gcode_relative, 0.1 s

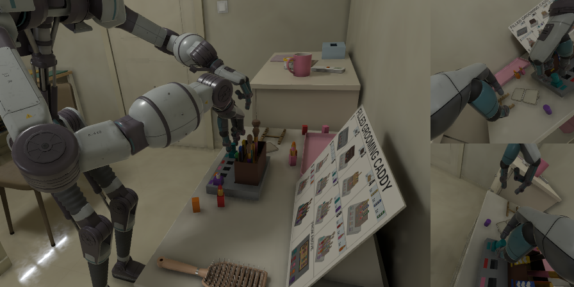R 605 83 80, 1 -2 -100, 27 96 -2, 12, tips 21 35 154, 23 82 154, 9 53 89. L 592 268 154, 22 -4 -97, -96 17 -23, 18, tips 21 -31 153, 23 -84 154, 9 -54 93. Base. Camera 864 -794 528, -31 84 -44, 95 31 -7

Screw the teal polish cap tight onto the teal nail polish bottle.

T1 G91 G1 X0.9 Y0.1 Z0.3 A0.1 B0.0 C9.5 S13.0
